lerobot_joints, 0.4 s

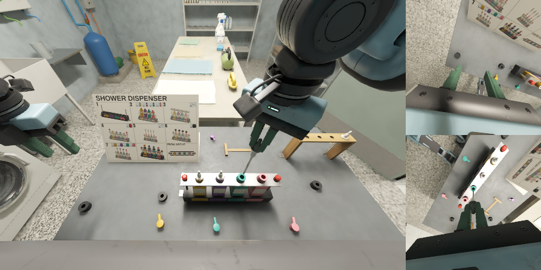R joints 141 36 -90 122 116 -93 -53, 365 -120 1103, 1 -1 -100, 65 76 0, 11. L joints 127 76 -84 124 -77 103 -121, 381 358 1055, 1 -1 -100, 15 -99 1, 52. Torso joints 425. Base. Head 0 48. Camera 183 1 1332, 67 0 -74, 0 -100 0
{"right_j1.pos": 140.9, "right_j2.pos": 36.1, "right_j3.pos": -89.6, "right_j4.pos": 121.5, "right_j5.pos": 115.8, "right_j6.pos": -92.6, "right_j7.pos": -53.4, "right_grip.pos": 10, "left_j1.pos": 127.5, "left_j2.pos": 75.8, "left_j3.pos": -84.2, "left_j4.pos": 124.0, "left_j5.pos": -77.1, "left_j6.pos": 102.6, "left_j7.pos": -121.5, "left_grip.pos": 47, "t1.pos": 425.4, "forward.pos": 0.0, "left.pos": 0.0, "turn_left.pos": 0.0, "pan.pos": 0.0, "tilt.pos": 48.0}

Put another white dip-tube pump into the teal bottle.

{"right_j1.pos": 140.0, "right_j2.pos": 36.0, "right_j3.pos": -89.9, "right_j4.pos": 122.1, "right_j5.pos": 115.0, "right_j6.pos": -91.8, "right_j7.pos": -53.1, "right_grip.pos": 8, "left_j1.pos": 127.4, "left_j2.pos": 75.8, "left_j3.pos": -84.2, "left_j4.pos": 124.0, "left_j5.pos": -77.1, "left_j6.pos": 102.5, "left_j7.pos": -121.5, "left_grip.pos": 47, "t1.pos": 425.4, "forward.pos": 0.0, "left.pos": 0.0, "turn_left.pos": 0.0, "pan.pos": -0.1, "tilt.pos": 48.0}
